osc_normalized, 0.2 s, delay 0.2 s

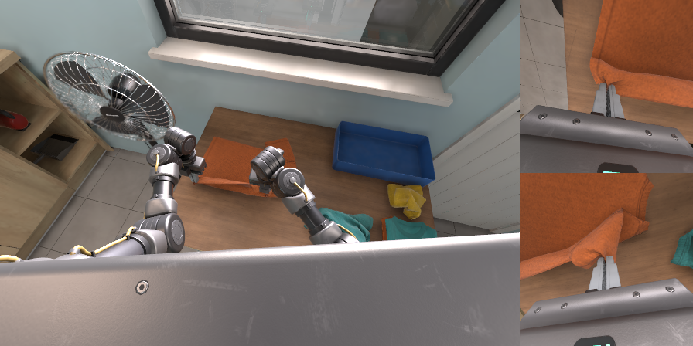R 431 -47 100, 9 -3 -100, -30 -95 0, 3. L 507 234 59, -14 4 -99, -30 -95 0, 3. Base. Camera 115 -4 800, 48 -3 -88, -6 -100 0

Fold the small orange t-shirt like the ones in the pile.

[-0.018, 0.009, 0.019, -0.004, -0.013, 0.000, 1.00, -0.004, -0.002, 0.010, -0.004, -0.016, 0.000, 0.98, 0.000, 0.000, 0.000]
